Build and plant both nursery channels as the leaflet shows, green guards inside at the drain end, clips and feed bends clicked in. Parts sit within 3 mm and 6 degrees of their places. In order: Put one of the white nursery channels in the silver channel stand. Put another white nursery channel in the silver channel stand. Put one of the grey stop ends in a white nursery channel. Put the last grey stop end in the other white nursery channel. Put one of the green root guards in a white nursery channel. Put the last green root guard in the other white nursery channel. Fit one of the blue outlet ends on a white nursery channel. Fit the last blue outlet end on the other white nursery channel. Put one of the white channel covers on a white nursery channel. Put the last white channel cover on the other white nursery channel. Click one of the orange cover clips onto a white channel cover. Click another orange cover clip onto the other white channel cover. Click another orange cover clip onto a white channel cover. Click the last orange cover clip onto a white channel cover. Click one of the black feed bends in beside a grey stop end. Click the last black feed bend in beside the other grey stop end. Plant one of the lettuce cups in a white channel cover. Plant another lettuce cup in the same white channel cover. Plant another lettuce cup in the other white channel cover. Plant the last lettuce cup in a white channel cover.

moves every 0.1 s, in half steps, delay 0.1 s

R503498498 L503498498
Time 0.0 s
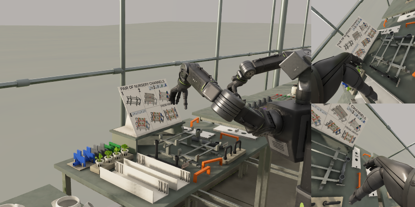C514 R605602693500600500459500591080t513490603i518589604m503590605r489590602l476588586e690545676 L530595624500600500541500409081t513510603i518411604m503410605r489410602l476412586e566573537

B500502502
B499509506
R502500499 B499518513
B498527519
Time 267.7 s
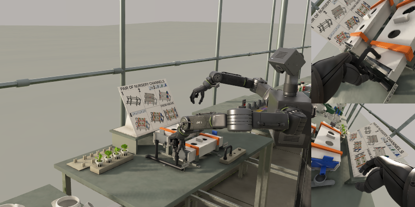C514 R565624759487599497402486483027t512519604i520559606m506560606r492534556l482533550e666598774 L529658638495600501551504414004t513468604i520451605m505453605r491465548l482465544e583593559

L503508499506508508500t501492497i499505498m500504498l500500499
L503514499506508506500t501491497i499506498
L501518496506504502500t501489496i499507498m500505498
L499522496505502497500t501487496i498508498
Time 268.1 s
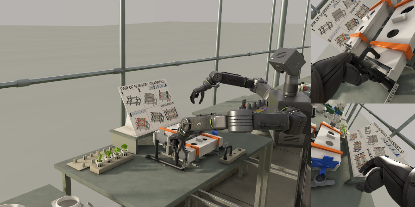C514 R565624759487599497402486483027t512519604i520559606m506560606r492534556l482533550e666598774 L529659638492600504548507413004t513468604i520451605m505453604r491464547l482465543e584595557

L499520497
L499524497503500497500t501488496
L501528498t501490497i499506498
Lt501492497i499505498m500504498
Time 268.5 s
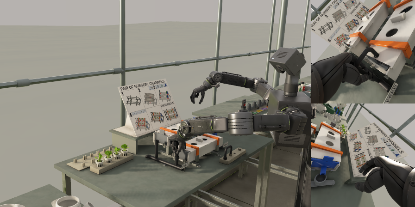C514 R566624759486599497402486483027t512519604i520559606m506560606r492534556l482533550e666598774 L529660638493600506548509413003t512468604i520451606m505453605r491464547l482465543e584597557

Lt501493498m500503499
Lt501494498i499504498
L500520500t501491497i499505498
Lt502487496i499507498m500505498
Lt502485494i499508497m500506497
Lt502484494
Lm499507497
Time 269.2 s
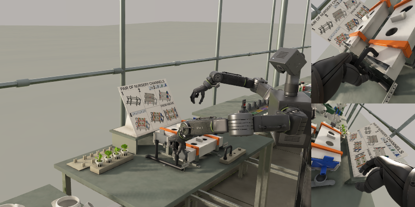C514 R566624759486599497402486483027t512519604i520559606m506560606r492534556l482533550e666598774 L529661638493600507548509413003t513468603i521452605m505454604r491464547l482465543e584597557

L500516500
L500510500
L500504500
L500498500
L500494500
L500490500
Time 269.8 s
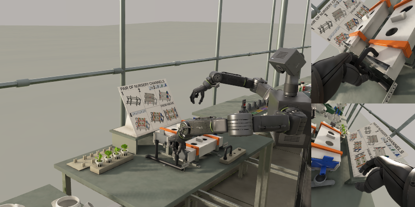C514 R565624759487599497402486483027t512519604i520559606m506560606r492534556l482533550e666598774 L528661638494600506548508413002t513468603i521452605m505455604r491464547l482465543e584597557

Lt501486495m500504498
L502490501t501487496i498507498m500503499
Lt501488496i498506498m500502499
Lt501489496
Lt500492497i499505498m500501499
